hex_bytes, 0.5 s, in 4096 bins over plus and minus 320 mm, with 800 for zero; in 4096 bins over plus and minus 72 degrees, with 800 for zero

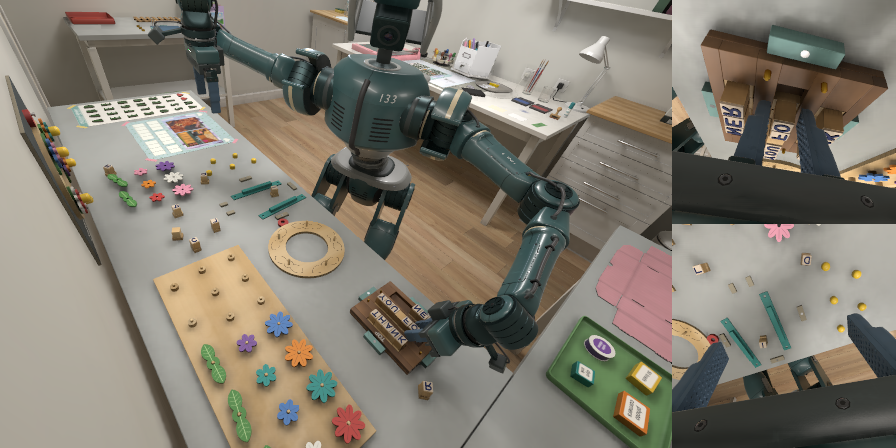R -279 316 777, 0 100 1, -54 -1 84, 110. L 239 561 325, -33 86 38, -76 -1 -65, 26. Base. Camera 598, 9 66 74, 99 -13 0

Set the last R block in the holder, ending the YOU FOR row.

8008008008008008000007AD7FB77180C8027F8B10800800800
